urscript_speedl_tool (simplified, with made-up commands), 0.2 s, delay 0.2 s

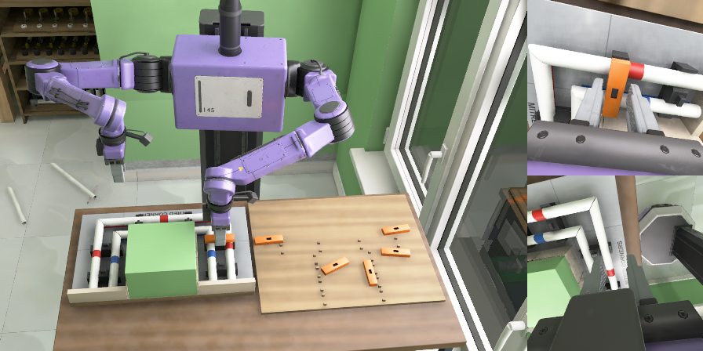R -346 1147 1194, -1 100 0, -11 -1 99, 31. L -68 1277 1091, -1 100 0, 11 0 -99, 33. Base. Camera 1349, 3 69 72, 100 -4 0

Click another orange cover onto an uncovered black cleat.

right: speedl(in_tool([0.000, 0.000, 0.000, 0.00, 0.00, 0.00]), a=5)
right: rq_move(170)
left: speedl(in_tool([0.253, -0.033, -0.005, -0.01, 0.03, -0.13]), a=5)
left: rq_move(165)
set_base([0.000, 0.000, 0.00])
